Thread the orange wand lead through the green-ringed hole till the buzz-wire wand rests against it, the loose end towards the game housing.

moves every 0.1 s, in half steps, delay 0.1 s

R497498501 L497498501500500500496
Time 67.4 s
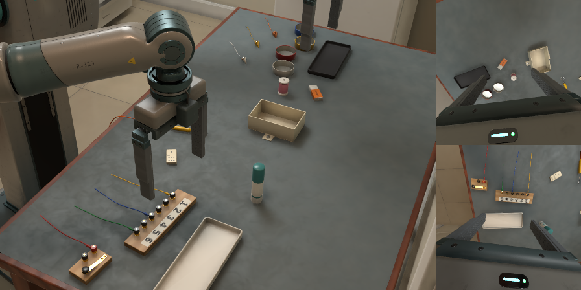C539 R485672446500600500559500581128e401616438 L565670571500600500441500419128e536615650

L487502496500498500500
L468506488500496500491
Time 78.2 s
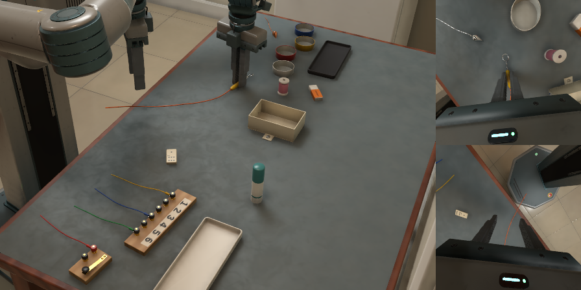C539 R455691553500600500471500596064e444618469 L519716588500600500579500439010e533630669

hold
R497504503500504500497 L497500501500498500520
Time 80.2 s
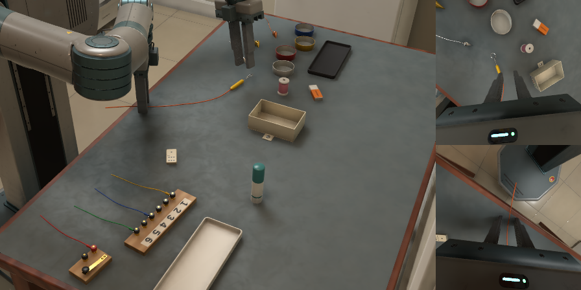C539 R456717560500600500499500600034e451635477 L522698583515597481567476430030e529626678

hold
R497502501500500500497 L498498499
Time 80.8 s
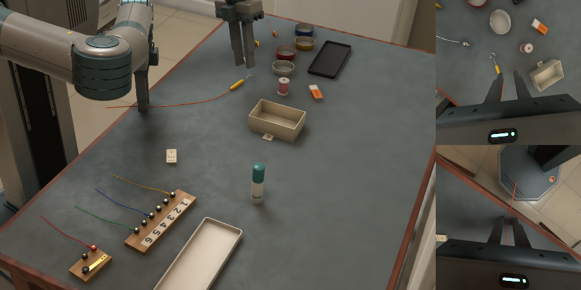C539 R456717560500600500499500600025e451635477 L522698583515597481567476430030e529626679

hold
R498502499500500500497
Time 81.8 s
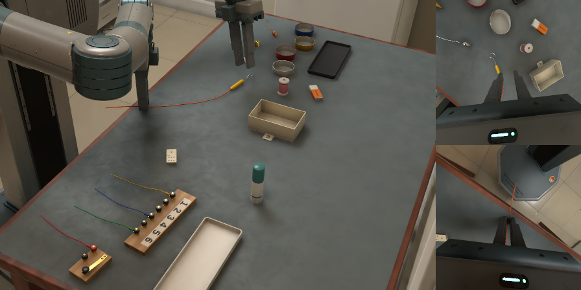C539 R456717560500600500499500600011e451635477 L522698583515597481567476430030e529626678

hold
R496502499500500500497
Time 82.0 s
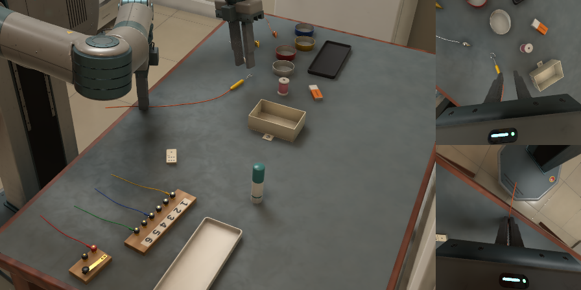C539 R456717560500600500499500600005e451635477 L522698583515597481567476430030e529626678

hold
hold
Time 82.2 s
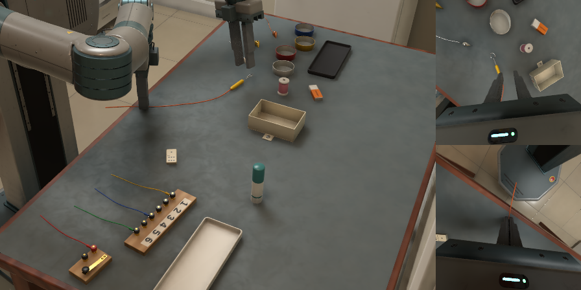C539 R456717560500600500499500600001e451635477 L522698583515597481567476430030e529626678

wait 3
L496498499
L495498496
hold
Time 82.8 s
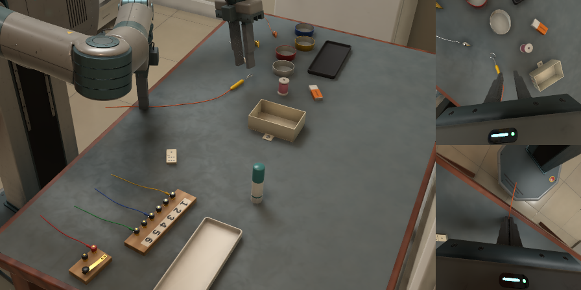C539 R456717560500600500499500600001e451635477 L522698583515597481567476430030e529626678

hold
hold
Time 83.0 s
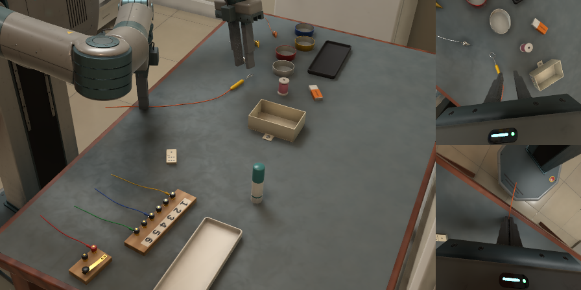C539 R456717560500600500499500600001e451635477 L522698583515597481567476430030e529626678

hold
R497490501500494500500 L499498496495504496497
R501476504500484500500 L502496492490508493500
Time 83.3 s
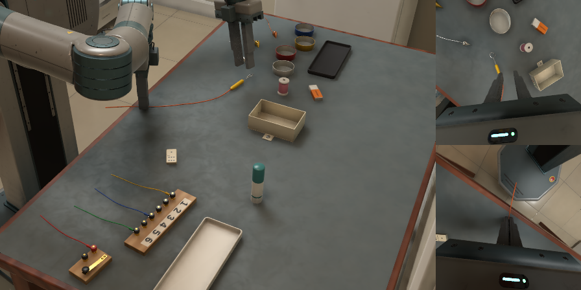C539 R456717560500600500499500600001e451635477 L522698583515597481567476430029e529626678

R504458508500470500500 L503496490487510489497e489506528
R507446511499456502500 L505496491485512489500
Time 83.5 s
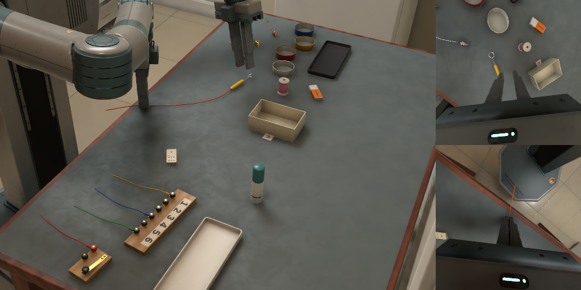C539 R457715560500600500495500600001e451634477 L522698582516596478565473429024e529627679

R509440511499440502500 L504496489483512488497
R512442510499430504500 L504498487483512488500
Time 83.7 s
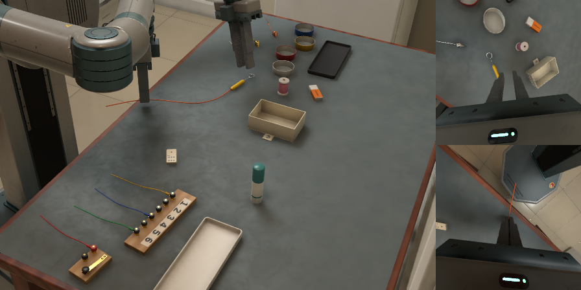C539 R457711561499600500483500599001e452631478 L523698581518595473562468429021e528627681

R514452509499422504500 L504498487483512488497
R515466507499420504500 L502498486483512488500
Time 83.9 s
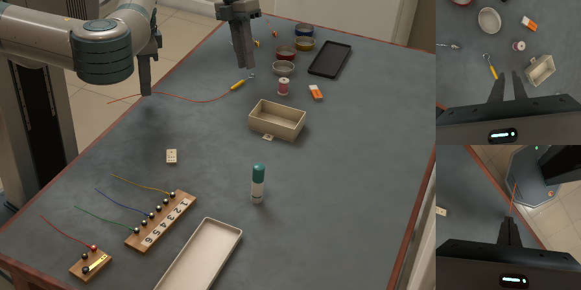C539 R458706562499600499464500593001e452628479 L523698580520593468559463428018e526628684

R515480505499418504500 L504498489483512488497
R518490502497418501500 L502496488483512488500
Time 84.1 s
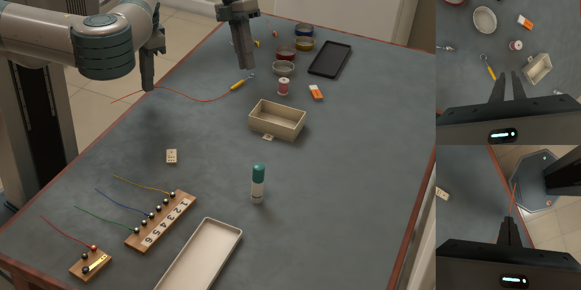C539 R460704563497600499440500580001e453626480 L524698579522590462554456428015e525630687

R520496498497416501500 L502496488482514490496
R523498495497416501500e505500510 L502496488482514490500
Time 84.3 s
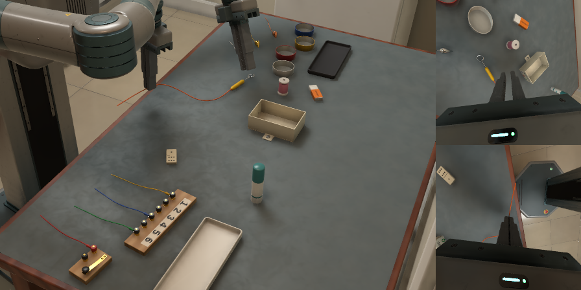C539 R461703563497600498428500569001e453626481 L524698578524588458551452429011e524631688

R526500491497418501500 L502496486482512490500
R528500490496418501500 L502496486482512492497
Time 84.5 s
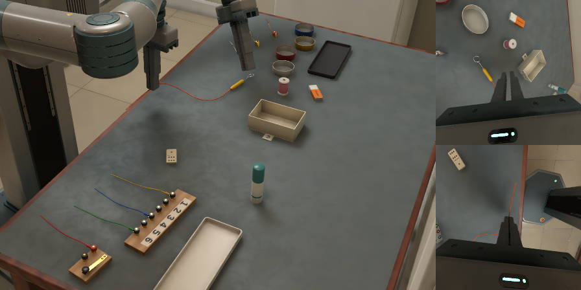C539 R463703562497600496414500551001e453626481 L524698577524585453547448429011e522633691

R533498489496418499500 L502496486482512492500
R535498490496418499500 L502498488482512492500
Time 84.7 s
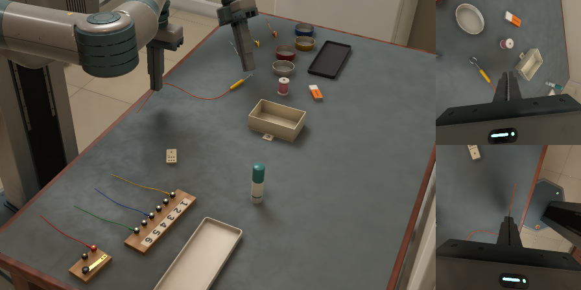C539 R466703561498600495403500525001e454626482 L525698576524582447543442431006e520635695

R539498489496418499500 L502496488482512492500
R541500490496416499500 L502496488482512492500
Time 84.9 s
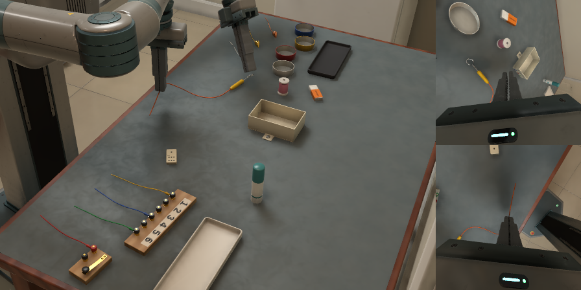C539 R470703561500600494400500504001e454626482 L525698575524578443540438432006e518636697

R545500489498416499500 L502496488480512491500
R549502491498416499500 L502496488480512491504
